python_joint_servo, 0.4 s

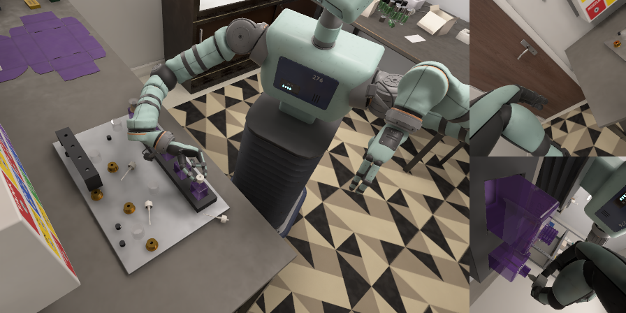R joints 40 50 -23 96 152 -81 -130, 501 -117 109, 50 82 -26, -85 52 0, 7, tips 14 25 104, 14 53 105, 5 38 53. L joints 98 92 -45 134 127 -110 104, 413 227 311, 0 0 -100, -100 0 0, 81, tips 13 10 103, 18 -89 104, 3 -90 105. Torso joints 185. Base. Camera 905 119 784, -60 -22 -77, -49 86 14
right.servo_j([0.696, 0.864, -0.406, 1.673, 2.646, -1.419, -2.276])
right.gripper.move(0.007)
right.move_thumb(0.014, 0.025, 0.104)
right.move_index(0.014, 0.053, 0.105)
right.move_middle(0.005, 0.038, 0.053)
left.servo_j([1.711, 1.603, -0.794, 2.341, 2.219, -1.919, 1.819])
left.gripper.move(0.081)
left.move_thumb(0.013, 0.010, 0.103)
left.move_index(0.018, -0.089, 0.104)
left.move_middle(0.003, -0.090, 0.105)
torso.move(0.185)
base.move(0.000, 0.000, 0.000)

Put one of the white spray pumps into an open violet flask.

right.servo_j([0.682, 0.848, -0.410, 1.654, 2.635, -1.427, -2.297])
right.gripper.move(0.000)
right.move_thumb(0.014, 0.035, 0.101)
right.move_index(0.015, 0.043, 0.102)
